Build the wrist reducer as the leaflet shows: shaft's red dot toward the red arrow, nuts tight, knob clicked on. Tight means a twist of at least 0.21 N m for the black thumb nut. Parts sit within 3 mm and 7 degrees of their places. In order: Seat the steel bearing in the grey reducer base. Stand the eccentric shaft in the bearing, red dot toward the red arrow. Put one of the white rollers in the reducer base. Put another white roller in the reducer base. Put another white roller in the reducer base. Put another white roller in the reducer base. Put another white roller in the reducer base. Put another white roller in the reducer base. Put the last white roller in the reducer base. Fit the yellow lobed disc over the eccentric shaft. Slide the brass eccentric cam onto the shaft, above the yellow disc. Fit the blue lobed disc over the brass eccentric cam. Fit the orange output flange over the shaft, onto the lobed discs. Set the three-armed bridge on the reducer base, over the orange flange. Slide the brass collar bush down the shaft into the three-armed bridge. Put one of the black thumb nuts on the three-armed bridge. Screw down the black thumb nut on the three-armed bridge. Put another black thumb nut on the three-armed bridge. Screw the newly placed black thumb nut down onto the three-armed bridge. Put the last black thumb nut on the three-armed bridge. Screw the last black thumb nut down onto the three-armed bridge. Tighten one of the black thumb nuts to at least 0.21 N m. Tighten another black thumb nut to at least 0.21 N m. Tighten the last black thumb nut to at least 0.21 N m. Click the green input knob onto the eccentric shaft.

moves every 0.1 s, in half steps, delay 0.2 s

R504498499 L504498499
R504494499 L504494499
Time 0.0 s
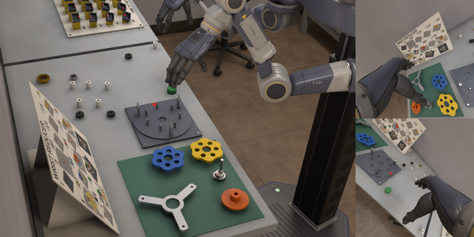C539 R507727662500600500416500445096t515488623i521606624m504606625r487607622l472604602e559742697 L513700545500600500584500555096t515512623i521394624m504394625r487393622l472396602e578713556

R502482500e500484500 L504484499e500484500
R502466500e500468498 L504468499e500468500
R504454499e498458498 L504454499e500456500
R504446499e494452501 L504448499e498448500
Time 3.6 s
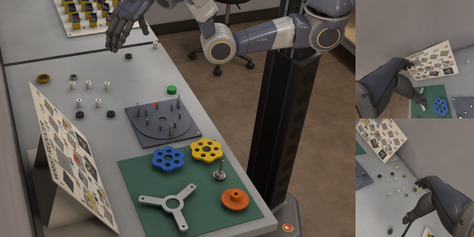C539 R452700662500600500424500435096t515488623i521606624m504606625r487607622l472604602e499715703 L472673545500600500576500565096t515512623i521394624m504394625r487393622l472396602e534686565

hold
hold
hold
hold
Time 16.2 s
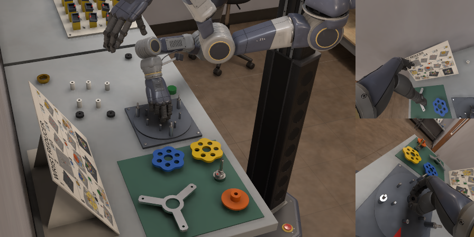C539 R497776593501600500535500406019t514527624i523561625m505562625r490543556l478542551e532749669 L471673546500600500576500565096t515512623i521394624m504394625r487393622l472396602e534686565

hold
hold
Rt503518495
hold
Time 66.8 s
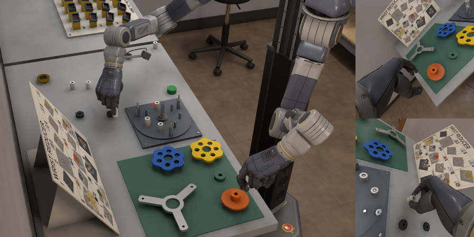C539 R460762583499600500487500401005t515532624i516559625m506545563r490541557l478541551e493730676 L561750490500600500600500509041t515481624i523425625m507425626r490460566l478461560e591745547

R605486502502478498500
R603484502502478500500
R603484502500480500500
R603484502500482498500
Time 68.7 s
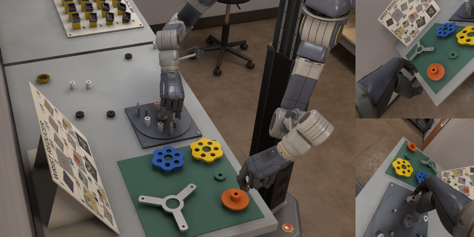C539 R507763583499600500518500402005t515532624i516560625m506545563r490543556l478542551e508739680 L562750489500600500600500509041t515481624i523425625m507425626r490460566l478461560e591745547

R502500500
R502502500498500502500
R502504500499500504500
R502508500
R502510500
R500508502
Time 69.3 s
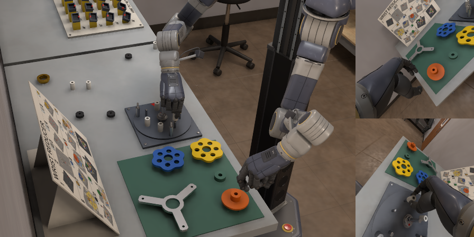C539 R507764583498600500518500402005t515532624i516560625m506545563r490543556l478542551e508739680 L562750489500600500600500509041t515481624i523425625m507425626r490460566l478461560e591745547

R500508502
R500510502
R502510502
R502508502
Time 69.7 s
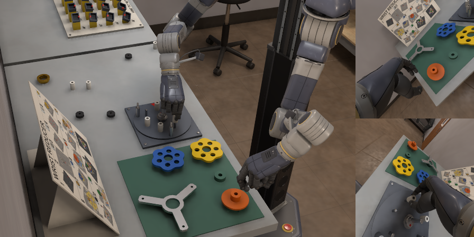C539 R507766582498600500518500402005t515532624i516560625m506545563r490543556l478542551e509739681 L562750489500600500600500509041t515481624i523425625m507425626r490460566l478461560e591745547

R500508502
R500508502
R500508502
R500508502
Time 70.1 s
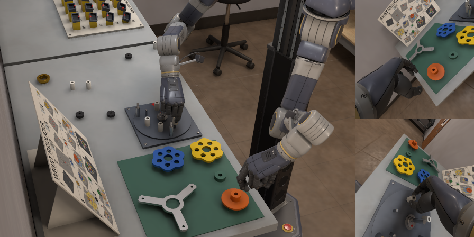C539 R507768582498600500518500402005t515532624i516560625m506545563r490543556l478542551e510739681 L562750489500600500600500509041t515481624i523425625m507425626r490460566l478461560e591745547

R502510502
R502510502
R502508502
R500508502
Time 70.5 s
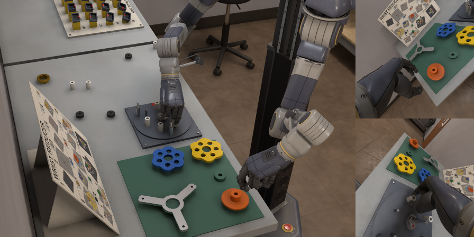C539 R507771582498600500518500402005t515532624i516560625m506545563r490543556l478542551e511740682 L562750489500600500600500509041t515481624i523425625m507425626r490460566l478461560e591745547

R500506502
hold
hold
Rt502509498i501492498
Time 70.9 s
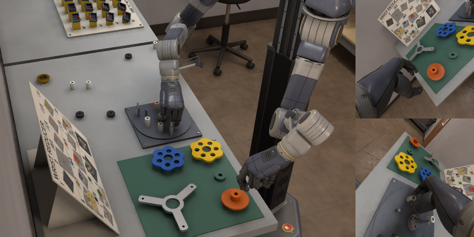C539 R507772582498600500518500402005t515532624i516560625m506545563r490543556l478542551e511740682 L562750489500600500600500509041t515481624i523425625m507425626r490460566l478461560e591745547

R502498502t500503499i500497499
Rt500499500i500501500
Rt500498500i500502500
R500496502t500497500i500503500
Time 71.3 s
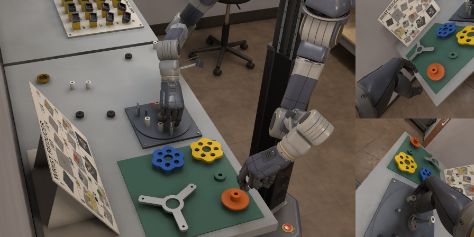C539 R507772582498600500518500402006t515532624i516561625m506545563r490543556l478542551e511740682 L562750489500600500600500509041t515481624i523425625m507425626r490460566l478461560e591745547

R500492502t500496500i500504500
R500474502t500493500i500507500m500500502r500498504l501498502
R499450504t500495500i499506500m500499507r500499503l500499503
R486426513r500498507l500498505
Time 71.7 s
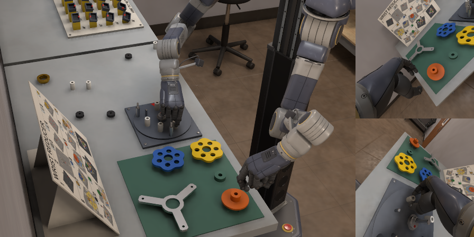C539 R507771583498600500518500402012t515528624i516565625m506545563r490543556l478542551e511740682 L562750489500600500600500509041t515481624i523425625m507425626r490460566l478461560e591745547

R468412523m500501505
R440432544500502500500m500501503r500500504
R415464561m500500502r500500502l500500502
R403494570500504498500m500500502r500500502
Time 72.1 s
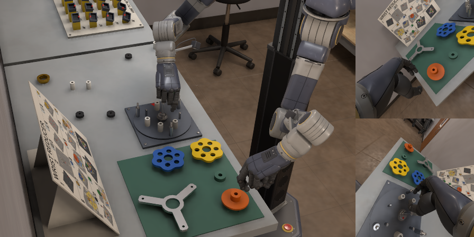C539 R502755586497600499518500402018t515524624i515570625m506544570r490540563l478540556e505737680 L562750489500600500600500509041t515481624i523425625m507425626r490460566l478461560e591745547

R403514572500504498500m500500502l501500502
R403520572502504498500m500500502r500500501
R403520570502506500500
R400522569500506500500l500500501
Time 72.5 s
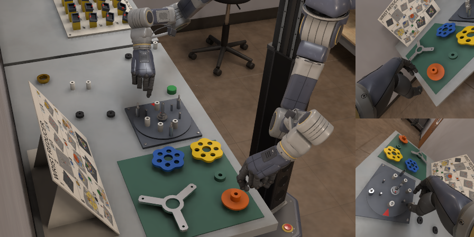C539 R481754602499600499515499401018t515524624i515570625m506544573r490540565l479539558e506733690 L561750490500600500600500509041t515481624i523425625m507425626r490460566l478461560e591745547

R401522571500506500500m500500501e485476517
R403520570502504500500e477472515
R403520570502504500500e473472508
R405520570500504500500e468472503
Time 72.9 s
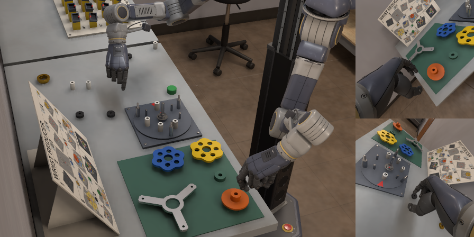C539 R458759617500600499511500401018t515524624i515570625m506544574r490540566l479539559e505729695 L561750489500600500600500509041t515481624i523425625m507425626r490460566l478461560e591745547

R404520568500504500500
R408518565502504502500
R418518558502504502500
R447526540
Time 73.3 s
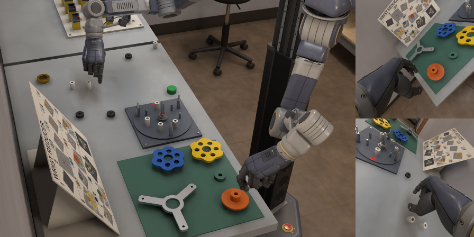C539 R436764633501600500508499400018t515524624i515570625m506544574r490540566l479539560e498723696 L561750490500600500600500509041t515481624i523425625m507425626r490460566l478461560e591745548

R476532522
R493520508
hold
hold
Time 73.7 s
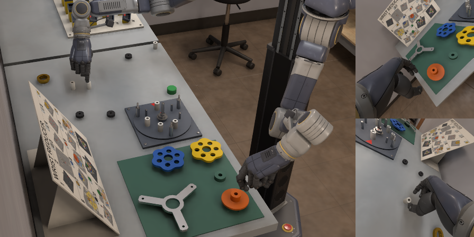C539 R426770641501600500507500400018t515523624i515570625m506544574r490540566l479539560e492719693 L561750490500600500600500509041t515481624i523425625m507425626r490460566l478461560e591745547

hold
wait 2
R504498499
hold
hold
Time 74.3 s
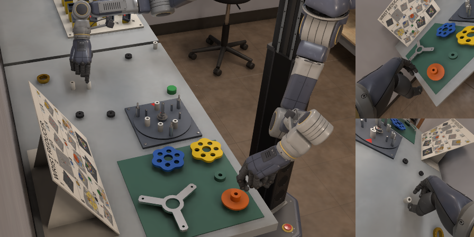C539 R426770640500600500507500400018t515523624i515570625m506544574r490540566l479539560e492719692 L561750490500600500600500509041t515481624i523425625m507425626r490460566l478461560e591745548

hold
R502512502498502500500
R502526502e502504498
R502530502
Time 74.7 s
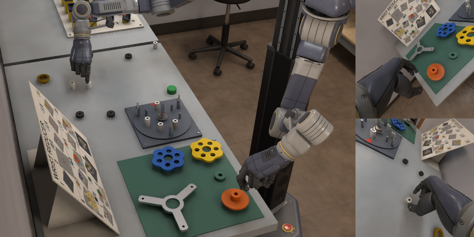C539 R426770640500600500507500400018t515523624i515570625m506544574r490540566l479539560e492719692 L561750490500600500600500509041t515481624i523425625m507425626r490460566l478461560e591745548

R502524502
R504514499
hold
hold
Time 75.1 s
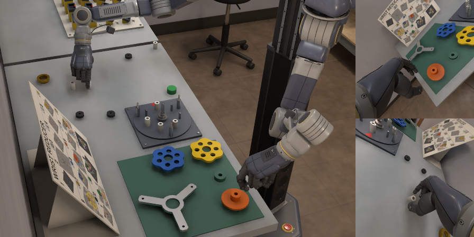C539 R426776641500600499506499400018t515523624i515570625m506544574r490540566l479539560e493721692 L561750490500600500600500509041t515481624i523425625m507425626r490460566l478461560e591745548

hold
Rt500505500i500495500
hold
Rt500505500i500495500
Rt500504500i500494500
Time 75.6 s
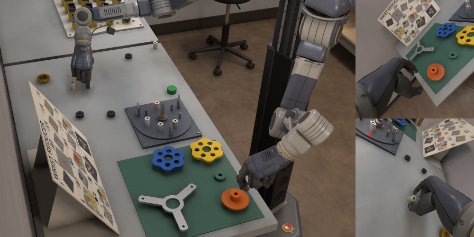C539 R426777640500600499506499400015t515526624i515568626m506544574r490540566l479539560e493721691 L561750490500600500600500509041t515481624i523425625m507425626r490460566l478461560e591745548

Rt500504500i500494500
Rt500504500i501494500
Rt500502500i500498500
Rt501504498i501495498m500500499
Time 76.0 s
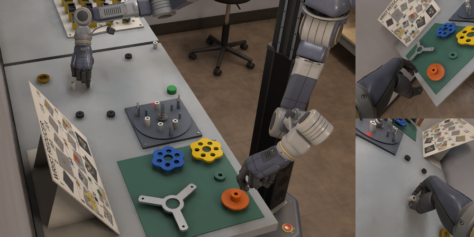C539 R426777640500600499506499400007t515531625i515562626m506544574r490540566l479539560e493721691 L561750490500600500600500509041t515481624i523425625m507425626r490460566l478461560e591745548

Rt501508498i501491497m500500497r500500498l500500498
Rt501512497i502488496r500500497l501500497
R502486500m500500497
R504464499t501512496m500500497r500500497l501501498
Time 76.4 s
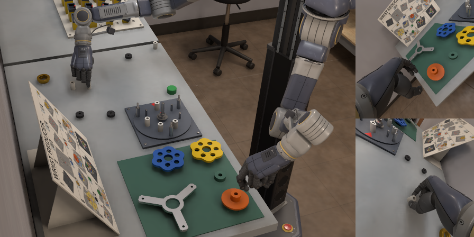C539 R426777640500600500506500400005t515531624i516560625m506544572r490540565l478539558e493721692 L561750490500600500600500509041t515481624i523425625m507425626r490460566l478461560e591745548

R518446488500496500500m500500497r500500497l500500498
R543440470500488500500m500500497l500500498
R564448456500482500500m500500497r500500497l500500498e508500510
R576468445500478498500e509504504
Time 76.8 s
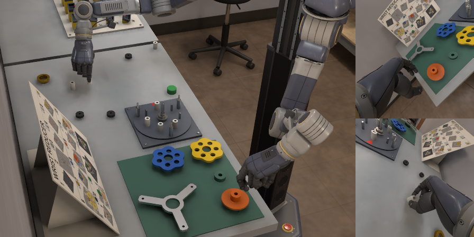C539 R429768638500600499508500400005t515532624i516560625m506544569r490540561l479540555e493720693 L561750490501600500600499509041t515481624i523425625m507425626r490460566l478461560e591745548

R582480442500474498500t501511497m500500497r500501497l500501498e505510497
R581484440500470500500e502512491
R581484440500470500500m500500497l500501498e497508486
R581484440500470498500m500501498r499501499e494506483
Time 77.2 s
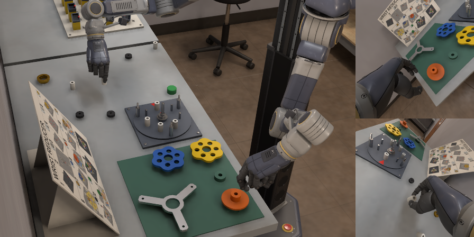C539 R445761626500600500526500404005t515532624i516560625m507544565r490541558l479541553e496721694 L561750490500600500600500509041t515481624i523425625m507425626r490460566l478461560e591745548

R582484442500470498500e490506480
R582484442500470498500e487506476
R582486442498472500500r500501499e484504475
R582486442498474500500
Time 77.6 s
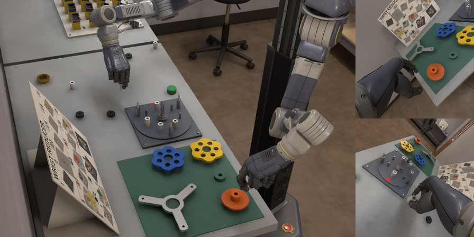C539 R463758612500600500548500412005t515532624i516560625m507545563r490542557l478541551e495723691 L561750490500600500600499509041t515481624i523425625m507425626r490460566l478461560e591744548

R571494448500480498500t500508498i501492498r500501499
R553512462500486498500t500505499i500495499m500499501r500500501
R534528476500492500500m500499502l500500501
R518534490m500499503r500500502l501499502
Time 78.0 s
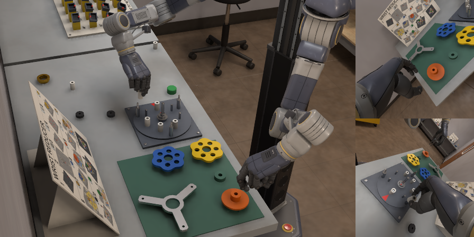C539 R479757600501600500563500422005t515532624i516560626m507545563r490543556l478541551e492724685 L561750489500600500600500509041t515481624i523425625m507425626r490460566l478461560e591745547

R506528499t501505499i501494498r500500502
hold
hold
hold
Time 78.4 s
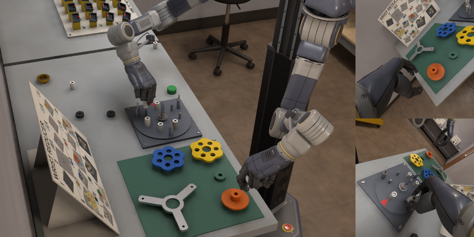C539 R482763597501600500565500424005t515531624i516560626m507544566r490542559l479540553e494727683 L561750490500600500600500509041t515481624i523425625m507425626r490460566l478461560e591745547

hold
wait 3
R502502502498500500500
R505504503496500501500
R505506503497500503500
